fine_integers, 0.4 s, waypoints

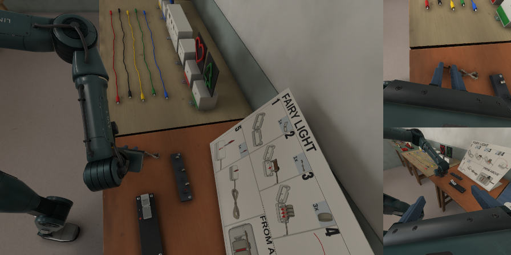R 373 -196 1069, 28 90 -35, 95 -22 21, 110. L 440 277 827, -6 70 -71, 100 7 -1, 19. Base. Camera 606 -29 1390, 0 61 -79, 98 15 12
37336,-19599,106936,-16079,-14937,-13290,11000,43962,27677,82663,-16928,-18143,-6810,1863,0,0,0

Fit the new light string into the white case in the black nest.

37312,-19615,106962,-16076,-14939,-13293,11000,44263,27182,91222,-17697,-17603,-7147,0,7,3,0
